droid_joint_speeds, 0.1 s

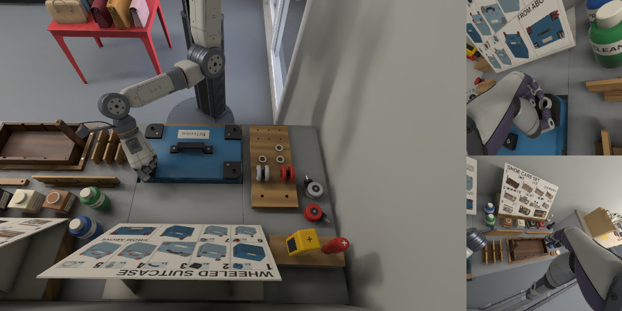R joints 114 10 -87 110 -102 95 -81, 446 68 466, 0 0 -100, 100 0 0, 96, tips 15 -12 123, 21 106 124, 4 106 125, -13 107 122, -28 104 102. L joints 14 12 -10 86 -22 -90 75, 536 342 33, -1 1 -100, -37 -93 -1, 11, tips 18 -29 107, 18 -64 108, 6 -45 62, -10 -43 56, -22 -42 51. Torso joints 820. Base. Camera 618 762 723, -38 -30 -87, -63 78 1

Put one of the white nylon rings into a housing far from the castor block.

[0.00, 0.00, 0.00, 0.00, 0.00, 0.00, 0.00, 0.00, 0.000, 0.000, 0.000, 0.000, 0.000, 0.000, 0.000, 0.000, 0.000, 0.000, 0.000, 0.000, 0.000, 0.000, 0.000, 0.00, 0.00, 0.00, 0.00, 0.00, 0.00, 0.00, 1.00, -0.001, 0.020, 0.010, -0.007, -0.036, 0.018, 0.000, 0.000, 0.000, 0.000, 0.000, 0.000, 0.000, 0.000, 0.000, 0.000, 0.000, 0.000, 0.00]
